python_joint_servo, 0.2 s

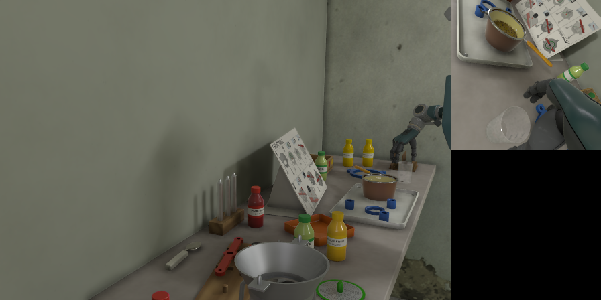R joints 55 69 -61 63 118 -77 -88, 510 -443 100, 0 0 -100, 31 95 0, 84, tips 15 -3 124, 23 96 125, 6 96 125, -10 40 66, -21 39 60. Torso joints 731. Base. Camera -466 1387 540, 76 -62 -20, -64 -77 -1
arm.servo_j([0.967, 1.201, -1.073, 1.094, 2.067, -1.340, -1.529])
arm.gripper.move(0.084)
arm.move_thumb(0.015, -0.003, 0.124)
arm.move_index(0.023, 0.096, 0.125)
arm.move_middle(0.006, 0.096, 0.125)
arm.move_ring(-0.010, 0.040, 0.066)
arm.move_little(-0.021, 0.039, 0.060)
torso.move(0.731)
base.move(0.000, 0.000, 0.000)

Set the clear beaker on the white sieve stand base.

arm.servo_j([0.927, 1.172, -1.071, 1.056, 2.070, -1.310, -1.568])
arm.move_middle(0.006, 0.097, 0.125)
